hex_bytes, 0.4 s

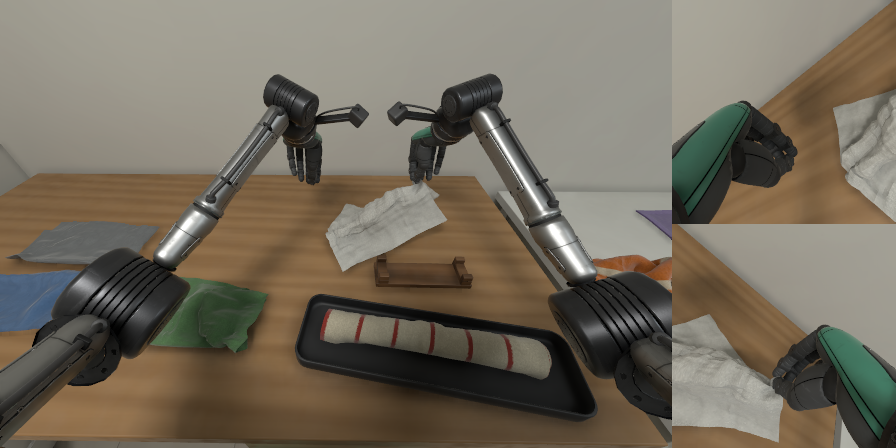R 180 315 524, 1 100 0, -4 0 100, 0, tips 16 43 123, 21 55 126, 4 53 125, -13 48 122, -27 50 109. L -50 318 524, -1 100 0, -2 0 -100, 0, tips 14 -43 123, 22 -51 125, 4 -50 126, -13 -51 122, -27 -52 109. Base. Head 0 35. Camera 1337, 0 65 76, 100 0 0

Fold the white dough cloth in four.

7FD82985D8008007F3FE78008008008008008008008008008008008008008008007EC805858800800800E107FE8BD81781274981C7F275180980075980D7E676080D800800800800800
